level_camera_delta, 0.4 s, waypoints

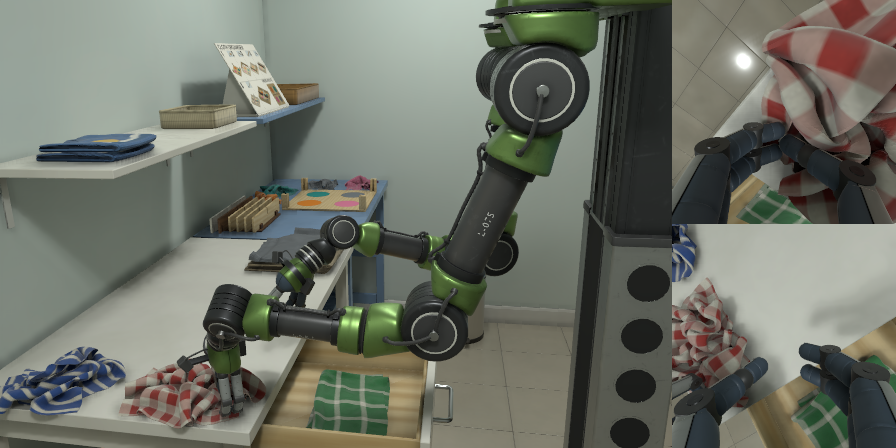R -149 544 1164, -46 88 11, 61 23 75, 30, tips 0 -24 145, 12 23 146, -12 23 147. L -224 637 979, 0 100 0, -44 0 90, 0, tips 0 5 140, 12 -8 143, -12 -8 143. Base. Camera 1451, -1 28 96, 100 3 0

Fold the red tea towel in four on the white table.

R500500500500500500499t500500500i500500500m500500500 L501503500500500500509t500510506i500495503m500494504 B500500500
